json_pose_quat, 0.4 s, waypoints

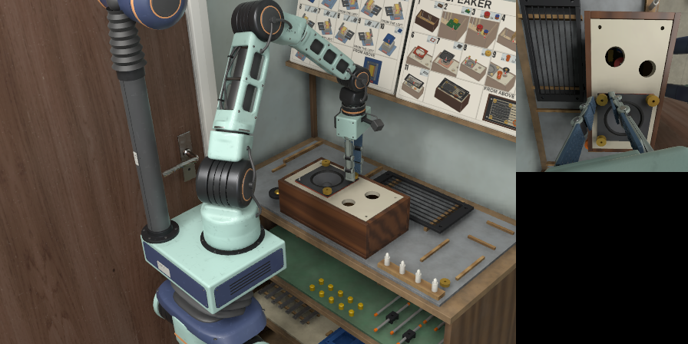R 505 53 152, 0 0 -100, -96 -28 0, 32. Base. Camera -675 -999 1090, 54 67 -51, 75 -65 -7
{"arm": {"position": [0.505, 0.053, 0.152], "rotation": [0.001, 0.800, -0.599, 0.002], "gripper": 0.032}, "base": [0.000, 0.000, 0.000]}

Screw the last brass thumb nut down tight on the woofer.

{"arm": {"position": [0.504, 0.051, 0.167], "rotation": [0.001, 0.801, -0.599, 0.002]}}
